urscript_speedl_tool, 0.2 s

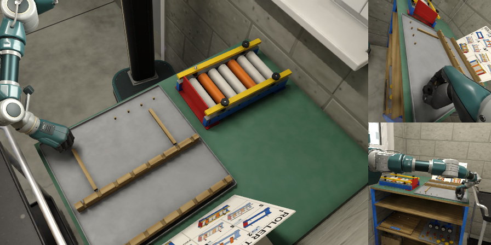R -350 992 500, 0 100 0, 100 0 -9, 11, tips 15 29 124, 15 66 125, 6 44 71, -10 40 63, -21 40 57. Base. Camera 1013, 5 86 51, 100 -5 0

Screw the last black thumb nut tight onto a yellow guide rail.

speedl(in_tool([0.000, 0.001, -0.069, 0.00, 0.00, 0.00]), a=5)
rq_move(255)
set_thumb([0.000, 0.000, 0.000])
set_index([0.000, 0.000, 0.000])
set_middle([0.000, 0.000, -0.005])
set_ring([0.000, 0.000, -0.005])
set_little([0.004, 0.000, -0.009])
set_base([0.000, 0.000, 0.00])
